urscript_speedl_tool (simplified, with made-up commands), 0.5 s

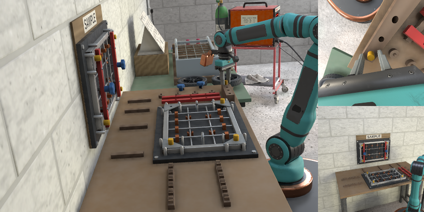R 297 607 1958, 0 100 0, -73 0 -69, 37. Camera 663, -3 34 94, 100 8 0

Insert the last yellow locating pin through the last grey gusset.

speedl(in_tool([0.000, 0.001, 0.000, 0.00, 0.00, 0.00]), a=5)
rq_move(254)
